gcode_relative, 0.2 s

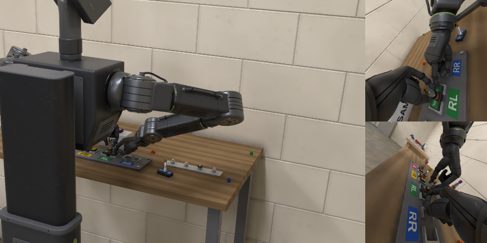R 366 -19 876, 9 20 -97, 41 88 22, 0, tips 27 65 79, 24 93 102, 5 34 54, -8 32 49, -19 31 45. L 378 56 918, 0 0 -100, -75 67 0, 0, tips 3 -31 105, 24 -49 105, 6 -38 58, -9 -35 52, -18 -34 47. Base. Camera -1072 -769 1567, 89 33 -31, 36 -93 5

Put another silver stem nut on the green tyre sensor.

T2 G91 G1 X0.0 Y0.0 Z0.0 A0.0 B0.0 C0.0 S7.2
T2 M100 (thumb) 7.0 3.9 0.4
T2 M100 (index) -6.0 -3.9 0.3
